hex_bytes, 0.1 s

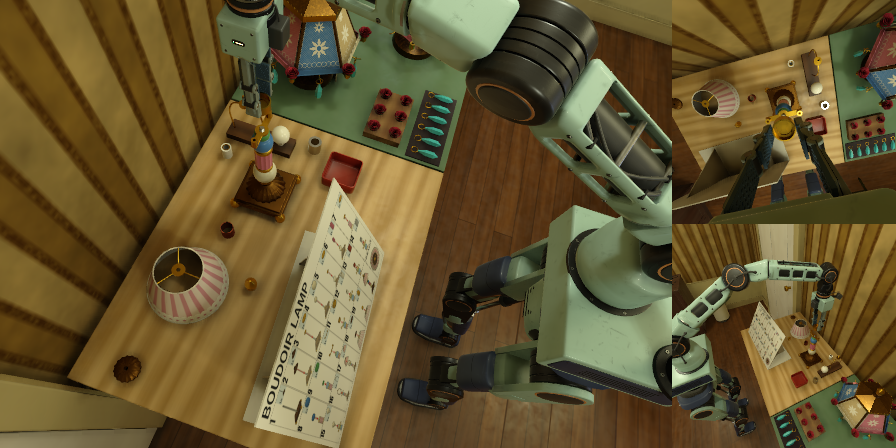R -69 589 511, 1 100 0, 31 0 95, 38. Base. Camera 929, 10 90 42, 99 -11 0

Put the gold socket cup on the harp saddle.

800800800800800800C4E800800800
